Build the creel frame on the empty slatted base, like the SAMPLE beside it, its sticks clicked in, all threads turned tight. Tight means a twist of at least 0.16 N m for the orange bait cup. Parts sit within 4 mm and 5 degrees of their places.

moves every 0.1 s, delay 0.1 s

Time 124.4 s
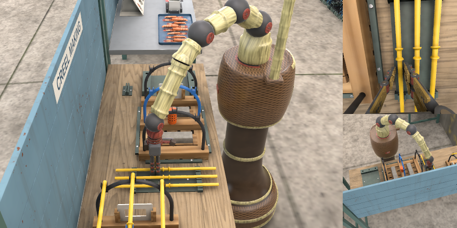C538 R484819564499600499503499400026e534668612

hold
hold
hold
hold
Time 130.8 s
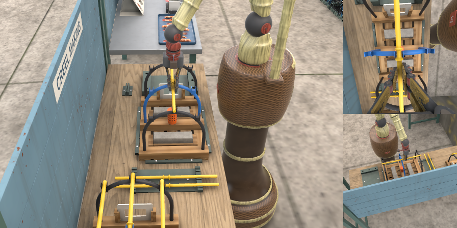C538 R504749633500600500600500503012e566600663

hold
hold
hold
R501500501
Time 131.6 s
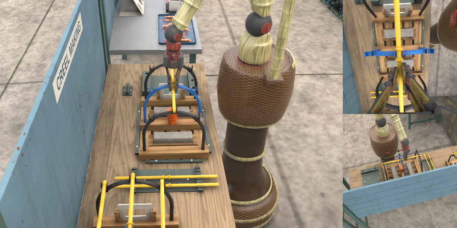C538 R505749633500600499600500503013e566600662

hold
hold
hold
hold
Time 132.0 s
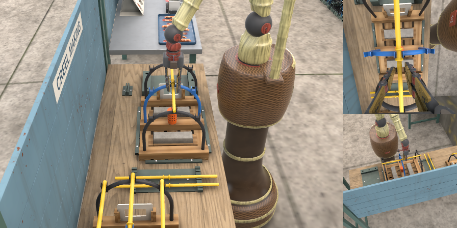C538 R505749633500600500600500503031e565600662

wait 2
R501487501
R501475499500500500505
R499463492500502500500
R497462483500506500500
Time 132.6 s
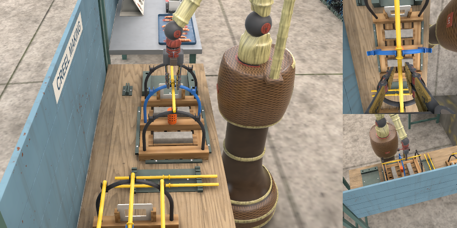C538 R505743632499600500600501503031e568598663

R492471467500511500500
R488483453500515500500
R486495445500518500500
R485501443499519500500
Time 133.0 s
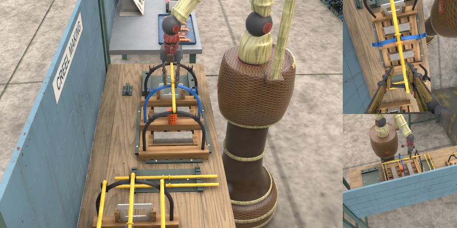C538 R501733617499600500599501487036e570596660

R486505445499518500500
R487506446499518500500
R488508446499518500500
R487509445499519500500
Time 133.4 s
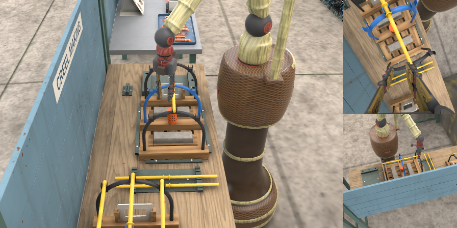C538 R495736594500600500592501462036e563602648

R487512446499519501500
R487516448499520501500
R489522452499520501500
R490527457499520500500
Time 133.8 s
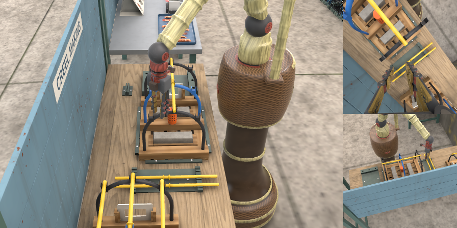C538 R490742572500600501579501438036e555613634

R491532464498521501500
R492537470498521501500
R495542477499521501500
R496547482499520501500
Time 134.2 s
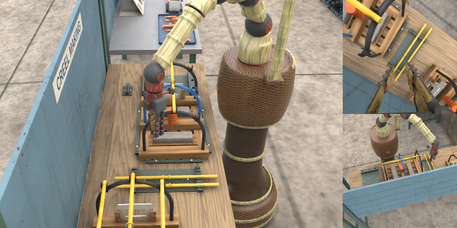C538 R486756557500600500558500419036e549626622

R498552488499520501500
R499556494499520501500
R500558498499519501500
R500558501499519501500
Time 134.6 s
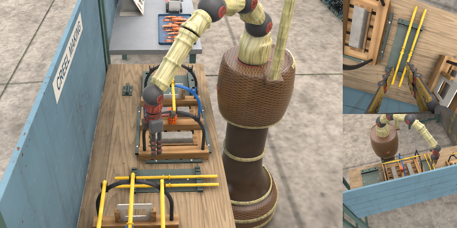C538 R485777552499600501533501406036e544642614

R501557503499518501500
R502554503499517500500
R502543503499513500500
R501529502499509501500
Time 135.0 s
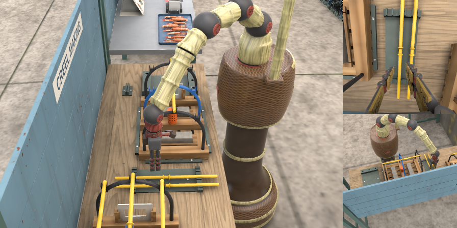C538 R485800552500600501510501400036e539658609

R500513502499505501500
R501504502
hold
hold
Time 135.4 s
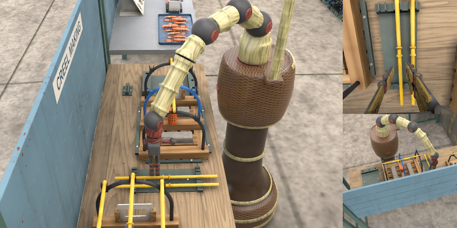C538 R485806552499600500503500400036e538664608

R501506501
R502514501
R502523502
R502524501499500501489
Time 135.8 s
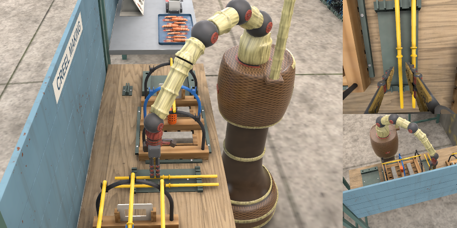C538 R485810552499600500504500400036e538666608

R502521502
R502514502
R501506502
hold
